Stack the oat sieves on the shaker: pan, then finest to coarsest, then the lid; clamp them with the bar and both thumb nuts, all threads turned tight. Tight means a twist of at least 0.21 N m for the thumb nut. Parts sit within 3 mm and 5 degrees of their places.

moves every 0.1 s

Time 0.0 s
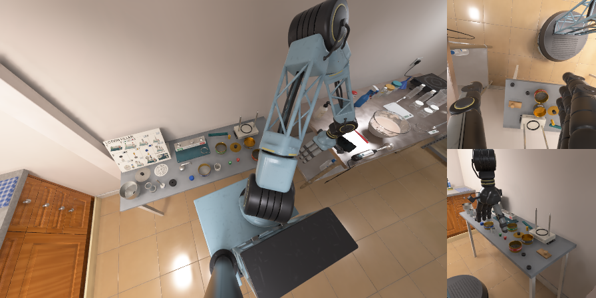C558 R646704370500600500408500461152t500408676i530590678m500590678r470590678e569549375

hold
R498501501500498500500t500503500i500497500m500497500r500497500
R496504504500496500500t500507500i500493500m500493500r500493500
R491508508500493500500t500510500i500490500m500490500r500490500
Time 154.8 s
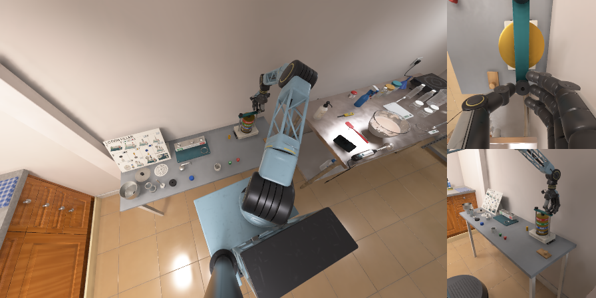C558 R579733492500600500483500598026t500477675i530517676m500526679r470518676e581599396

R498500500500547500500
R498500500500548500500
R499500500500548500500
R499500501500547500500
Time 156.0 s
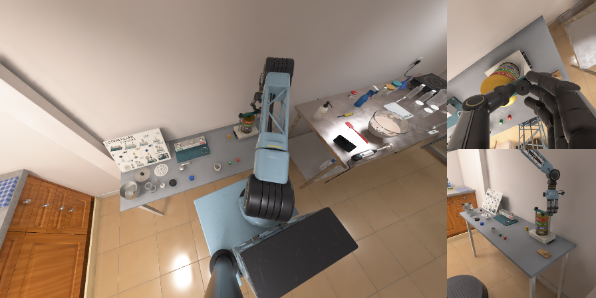C558 R578733493500600500593500464026t500477675i530517676m500526679r470518676e560595401

R500500501500550500500
R501500501500550501500
R501500501500549500500t500508498m500487496r500499500
R500500500500548500500
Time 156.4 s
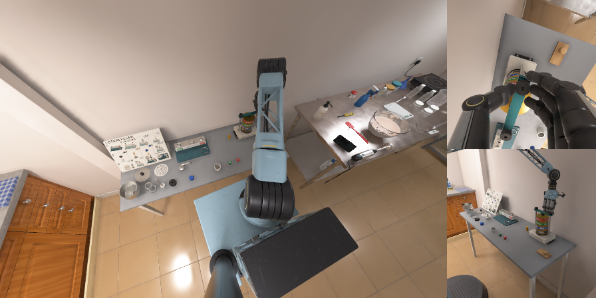C558 R579733493500600500547500412026t500477675i530517676m500526679r470517676e554596402

R500500500500548500500
R501500500500548500500
R501501500500543500500
R500500500500526500500
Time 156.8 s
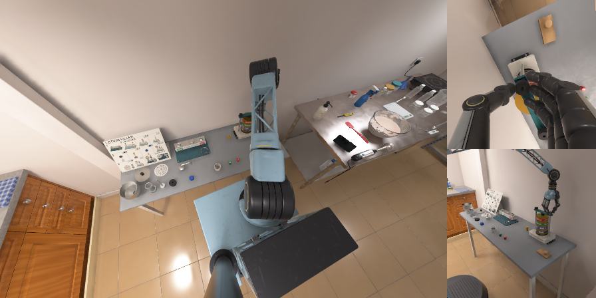C558 R579733493500600500484500401026t500477675i530517676m500526679r470517676e547598403

hold
R500500500500501500500
hold
Rt500506498i500499500m500491497
Rt500502499i500499500m500497499
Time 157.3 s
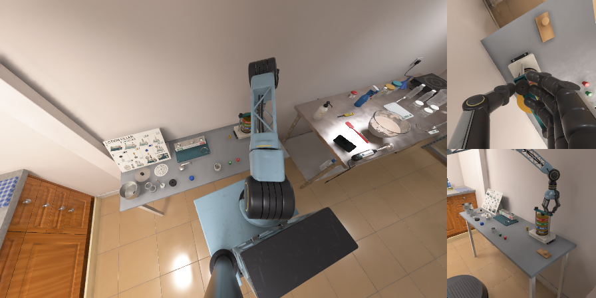C558 R579733493500600500482500402026t500477675i530517676m500526679r470517676e546598403

R500500499500497500500t500499500i500501500m500501500
R499500499500488500500r500501500
R499499499500477500500t500499500i500502500m500501500r500502500
R499499499500465500500t500499500i500502500m500501500e514495498
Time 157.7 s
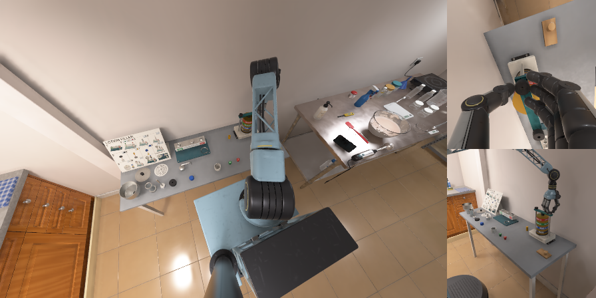C558 R579733493500600500505500400030t500474676i530518676m500528679r470518676e547598403

R499499499500456500500t500497500i500504500m500503500r500504500
R500499499500452500500t500494500i500509501m500505500r500509501
R500499499500451500500i500509501m500503499r500509501
R500499499500451500500i500507501m500500499r500508501
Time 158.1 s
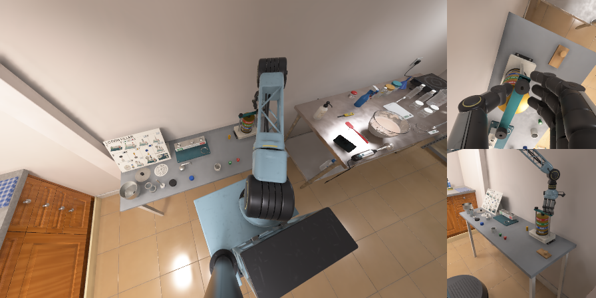C558 R579733493500600500568500427039t500470676i530526677m500531678r470526677e554596402

R500500500500452500500i500504501
R501500500500452500500
R500500500500452500500m500499500e519498495
R500499500501452500500i500501500
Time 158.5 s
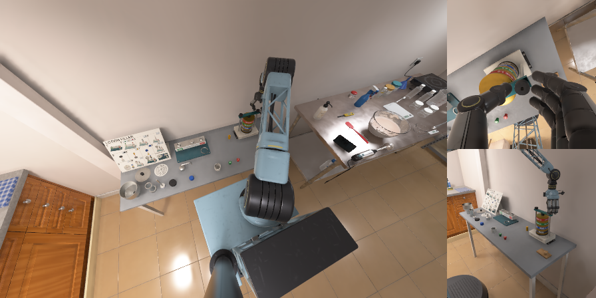C558 R579733493500600500599500488038t500469676i530529678m500530678r470529677e561595401

R500499500500452500500
R500499499500452500500
R500500499500452500500
R500500500500452500500
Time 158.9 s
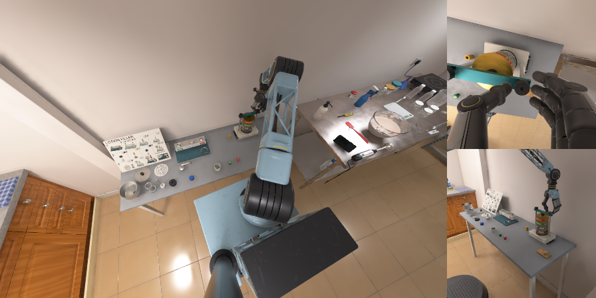C558 R579733493500600500584500555038t500468676i530529678m500530678r470529678e568595399

R500500500500452500500
R500500500500451500500e521505496
R500500499500451500500
R501500499500452500500
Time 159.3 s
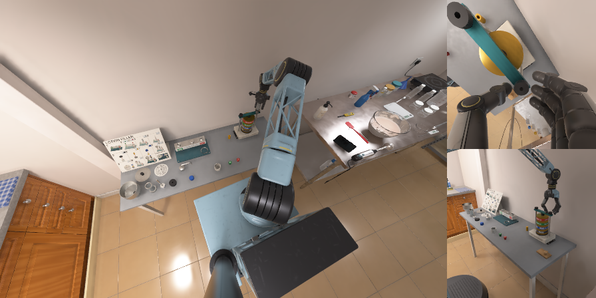C558 R579733493500600500527500596038t500468676i530529678m500530678r470529678e575597398

R500500500500452500500
R500500500499452500500
R500500500499453500500
R500500500500454500500
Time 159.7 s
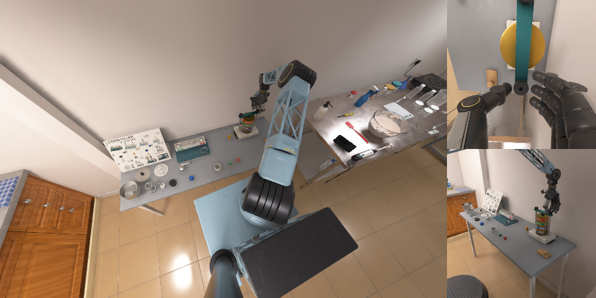C558 R579733493500600500460501592038t500468676i530529678m500530678r470529678e581599397

R500500499500454500500
R500500499500454500500e517508495
R500500500500454500500
R500500500500454500500
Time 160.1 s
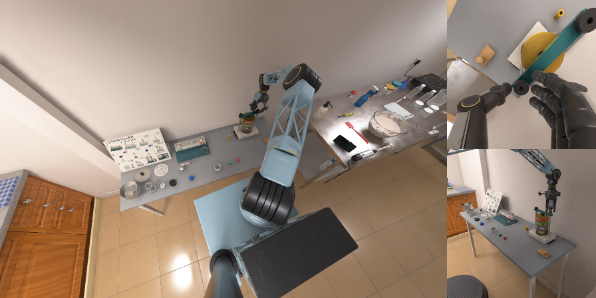C558 R578733493500600500411500546038t500468676i530529678m500530678r470529678e587602395

R500500500500454500500
R499500500500454500500
R500500500500454500500
R500500500500455500500
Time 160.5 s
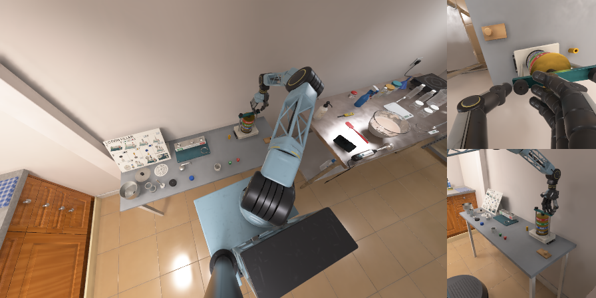C558 R578733493500600500402500481038t500468676i530529678m500530678r470529678e591605394

R500500500500456500500e512510496
R500501500500456500500
R501502499500457500500
R500501501499470502500
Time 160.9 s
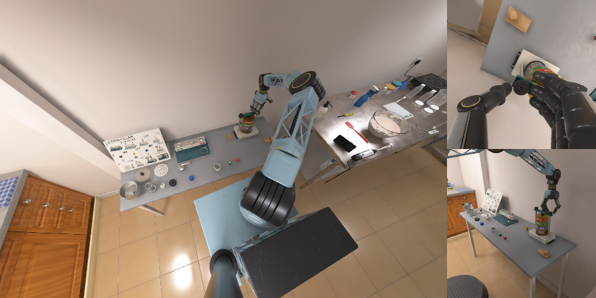C558 R578733493500600499431500428038t500468676i530529678m500530678r470529678e595609392

R500501501496488504500
hold
hold
R500500499500500500500
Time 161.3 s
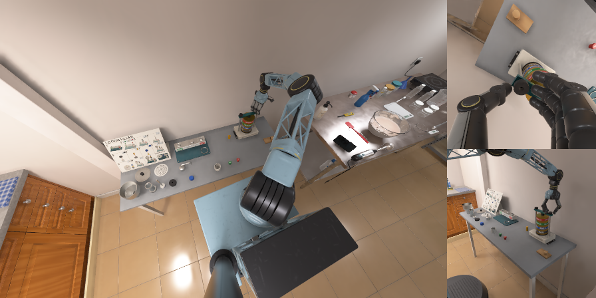C558 R578734493497600496434495425038t500468676i530529678m500530678r470529678e595613393

hold
Rt500501500i500499500m500499500
Rt500504500i500496500m500496500r500497500
Rt500508500i500492500m500492500r500493500
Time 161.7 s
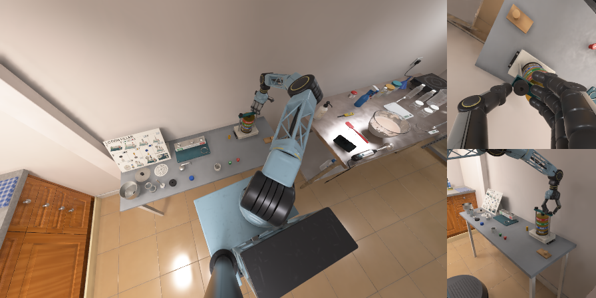C558 R579734493497600496435495425034t500470676i530527678m500528678r470528678e595613393

R500499499500501500500t500510500i500490500m500490500r500490500
Rt500507500i500494500m500493500r500493500
R500500500t500506498i500500499m500499499r500501500
R499500500500501500500t500513494i500498498m500494497r500499498
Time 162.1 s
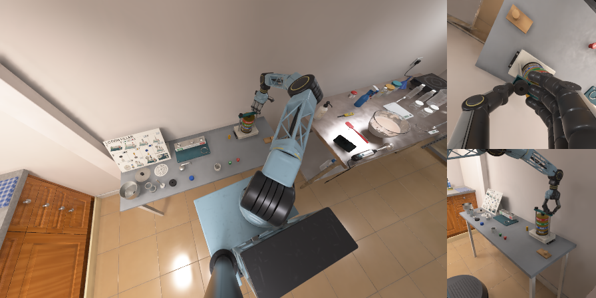C558 R579734493497600496434495425027t500474676i530521677m500525679r470521678e595613393

R500500500500509500500t500521490i500494497m500490495r500495497
R500500499500519501500m500489496
R500499499500529501500t500520492i500493498m500485495r500493498
R500498498500537500500m500484496e501493499
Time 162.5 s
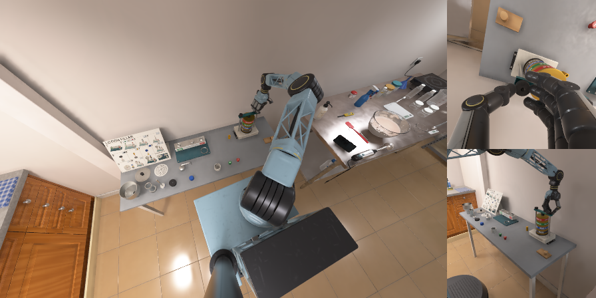C558 R579734493495600497414494449025t500478674i530514675m500526678r470515675e595612393

R500498498500541500500r500497500
R500498498500542500500t500518493i500498500m500483495
R499498498500542500500m500481494r500499500
R499498498500541500500r500499500
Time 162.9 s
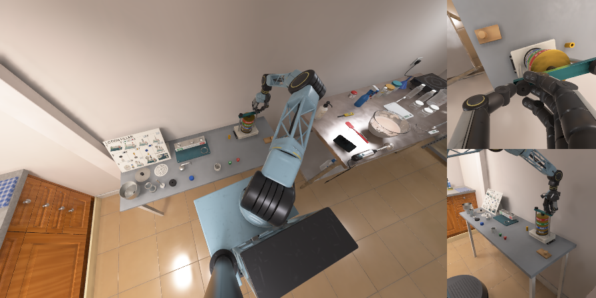C558 R580734493494600500400494506025t500479674i530512674m500527678r470513675e594608392

R498498498500541500500
R498499498500542500500
R498498498500542500500
R497498499500541500500e490487502
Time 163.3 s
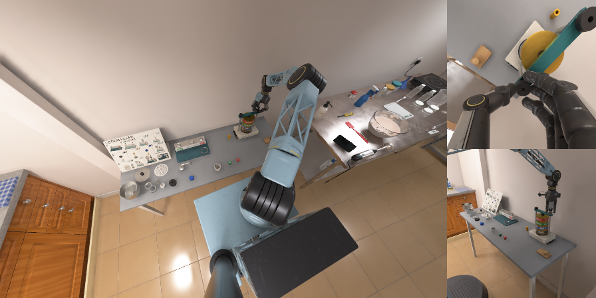C558 R580734492495600504421494561025t500479674i530511674m500527678r470512675e591601393

R497499499500539500500
R497499499500536500500
R497498500500535500500
R497499501500534500500t500517494i500499500m500479494r500499500
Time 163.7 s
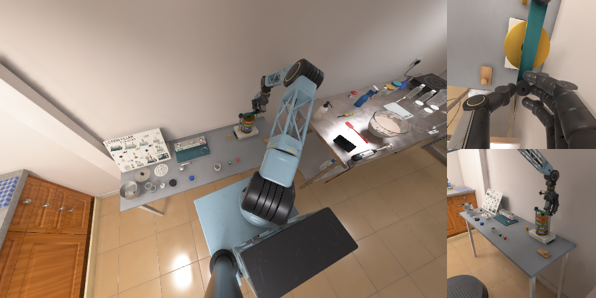C558 R579734492497600506462494592025t500479674i530511674m500527679r470512675e586597394

R498499501500524500500
hold
hold
R496499501500508500500
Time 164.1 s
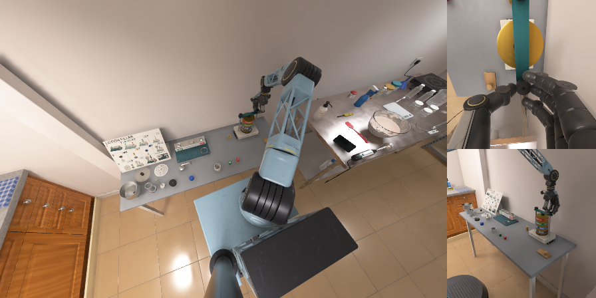C558 R579734492499600506476494597025t500479675i530511674m500528679r470511674e583595395

R496499501500516500500
R495499501500519500500
R495499501500518500500
R495499501500512500500
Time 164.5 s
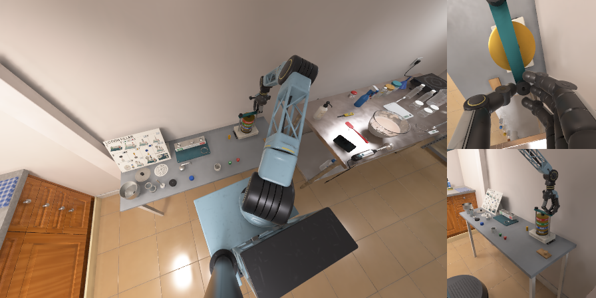C558 R579734492500600506502494600025t500479675i530510674m500527679r470511674e579594396

Rt500518494i500498500m500477493r500499500
hold
hold
R498499502500509500500
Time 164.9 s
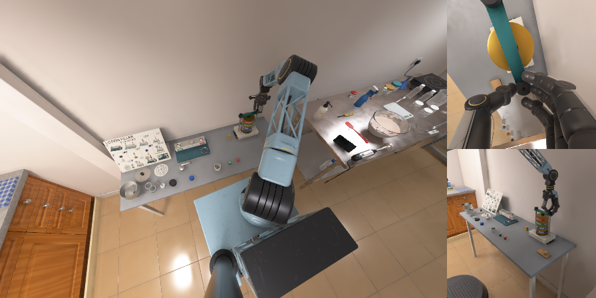C558 R579734492500600506504494600025t500480675i530509674m500528679r470511674e578593396

R498500503500518500500
R498500503500522500500
R499499504500521500500t500516493i500501500m500476492e491501503
R499500504500514500500e496502501
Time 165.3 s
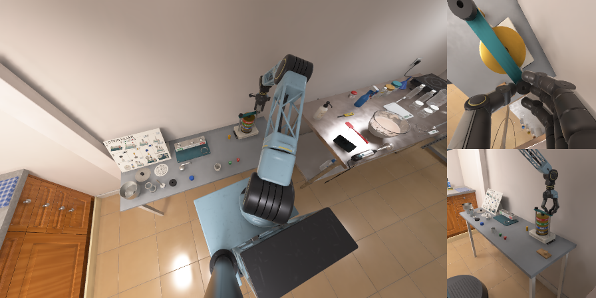C558 R579734492502600505532495594025t500479676i530509674m500527679r470511674e574593397

R497500504501506500500e498501501
Re498500501
hold
R498500503500502500500t500519492i500499500
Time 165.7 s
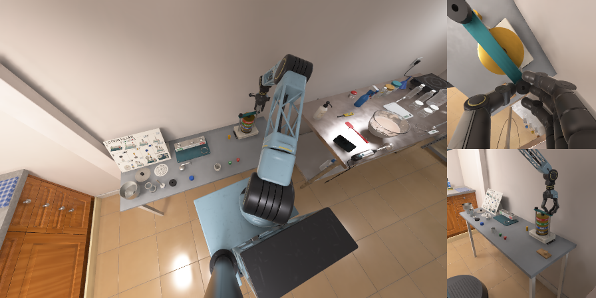C558 R579734492502600505535495594025t500478676i530510674m500526679r470511674e574593397

R497500504500509500500
R497500504501515500500
R496500504501512501500
hold
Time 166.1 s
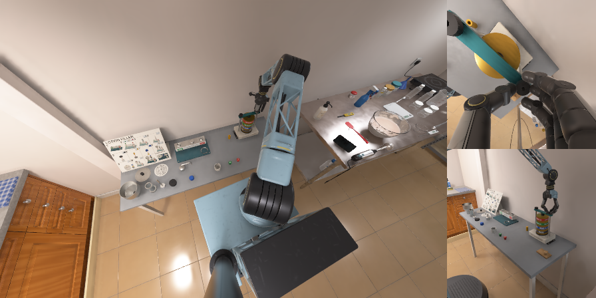C558 R579734492503600505549495587025t500479676i530509674m500526679r470511674e572593398

R499500503500502500500
hold
hold
R499499503t500514495m500483494
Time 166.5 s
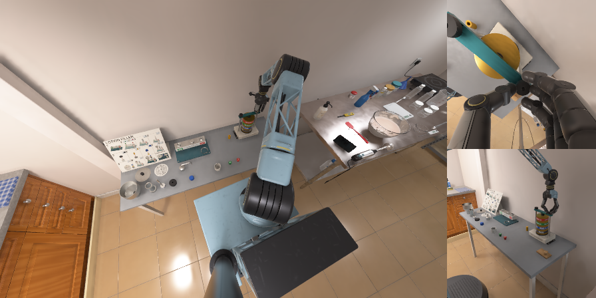C558 R579734492503600504550495587025t500478676i530509674m500526679r470511674e572593398

Rt500505499m500494499
R499498503t500499500m500501500
Ri500501500r500501500
Rt500500499i500502500m500501500r500502500
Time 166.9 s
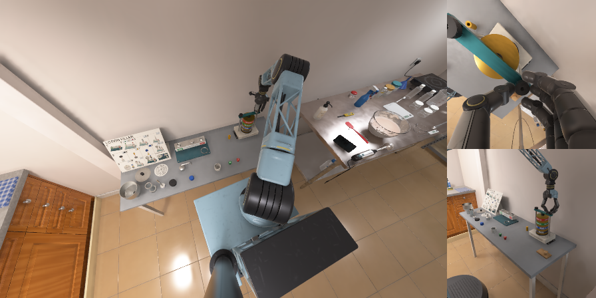C558 R579733492503600504550495587029t500475677i530509674m500527679r470511674e571593398

R499498501t500501499m500501500
R499493501t500499499i500504500m500503500r500504500
R500487500499499501500t500495499i500511501m500506499r500510501
R500478497t500490499i500517503m500508499r500515503
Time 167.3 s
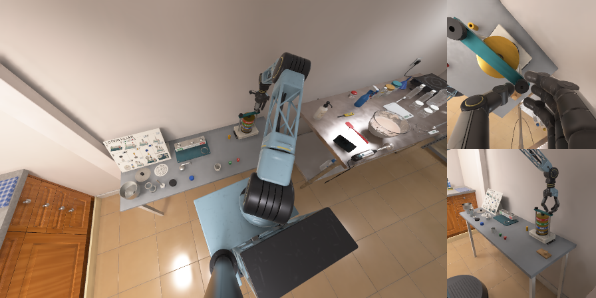C558 R579730492502600504549496587035t500473676i530516675m500531679r470517675e572591397

R500473493498500501500t500488500i500520503m500509499r500518503
R499470484t500488500i500518502m500510499r500517502
R498471474498500501500t500488500i500516501m500510499r500515501
R498472467t500488501i500514501m500511500r500514501
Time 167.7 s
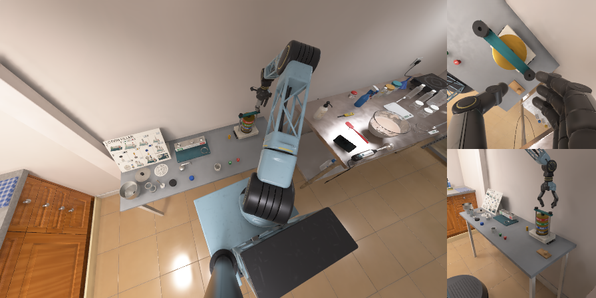C558 R578718485501600502549497587060t500459676i530537678m500542678r470537678e572579393

R498475464498500501500t500488500i500513500m500511500r500513500
R498480467498500501500t500490500i500511500m500509500r500511500
R497485474498500501500t500493500m500505500
R498490483m500501500
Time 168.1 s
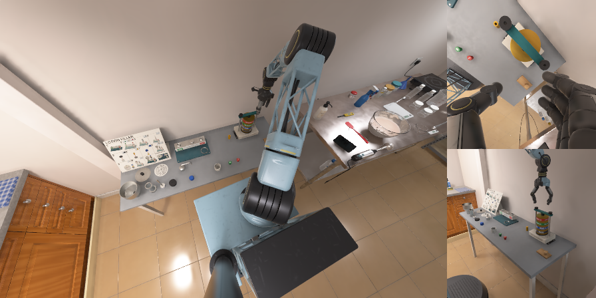C558 R577710472500600501550499587080t500449676i530549678m500552678r470549678e573565385

R500494490m500499500
R500498495
R500499498
hold
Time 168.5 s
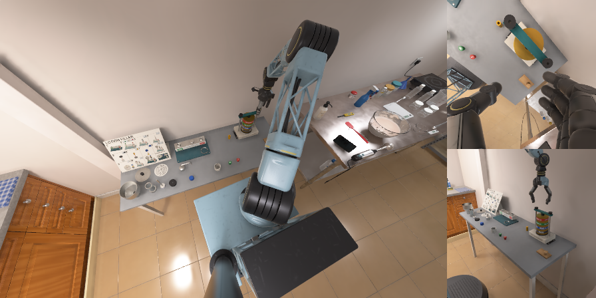C558 R577709470500600500550500587080t500448676i530550678m500551678r470550678e573562383

hold
hold
hold
hold
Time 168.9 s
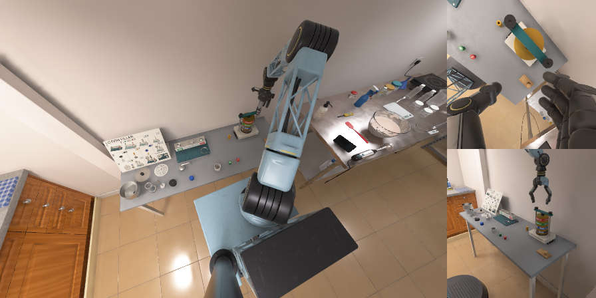C558 R577709470500600500550500587080t500448676i530550678m500551678r470550678e573562383

hold
hold
hold
hold
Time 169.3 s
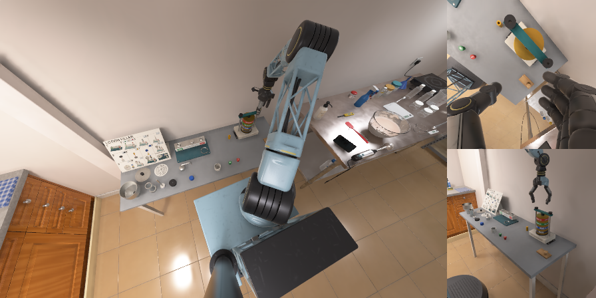C558 R577709470500600500550500587080t500448676i530550678m500551678r470550678e573562383

done
